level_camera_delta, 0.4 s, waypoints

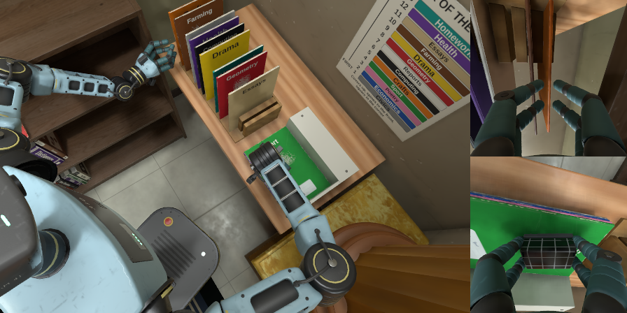R 152 887 269, 24 94 24, -71 0 70, 67, tips 18 -42 132, 19 42 132, -19 41 132, -19 -42 132. L -206 826 664, 67 -1 74, -74 4 67, 13, tips 18 14 131, 19 -15 131, -19 -14 131, -19 14 131. Base. Camera 1724, 3 95 31, 100 -3 0

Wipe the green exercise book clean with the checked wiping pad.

R579504532500519500486t500519498i500468494m500469494r500532494 L501500501499500500501t500500500i500500500m500500500r500500500 B500500500
